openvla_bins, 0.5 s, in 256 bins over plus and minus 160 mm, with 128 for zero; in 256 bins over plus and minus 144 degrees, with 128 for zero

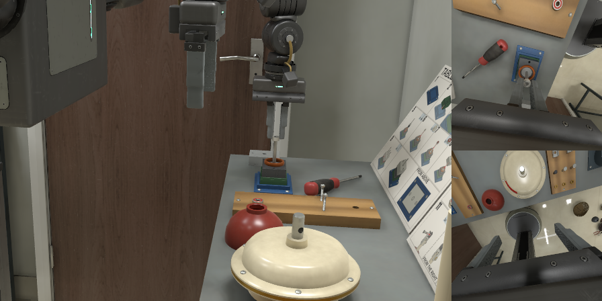R -33 -83 801, -4 96 29, -11 28 -95, 110. L 110 -39 1267, -4 96 29, -100 -6 6, 15. Base. Camera 444, 4 -96 -29

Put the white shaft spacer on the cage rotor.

128 128 128 128 128 128 255 128 145 133 128 128 128 0 128 128 128
